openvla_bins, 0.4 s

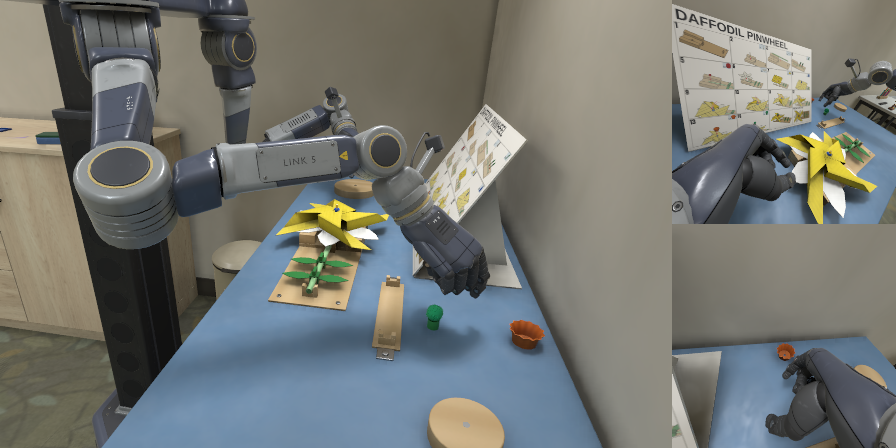R 180 86 659, 17 70 69, 74 38 -56, 37, tips 15 11 124, 15 82 126, 6 44 74, -10 40 66, -21 39 60. L 29 -125 1042, -35 84 -42, -91 -19 38, 1, tips 15 -35 125, 16 -58 125, 7 -44 74, -10 -40 66, -21 -39 59. Base. Camera 1182, 3 -92 -39

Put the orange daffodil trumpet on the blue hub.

174 149 105 100 162 159 97 128 128 128 128 128 128 128 128 128 128 128 128 128 128 128 128 128 128 128 128 128 4 128 128 128 128 128 128 128 128 128 128 128 128 128 128 128 128 128 128
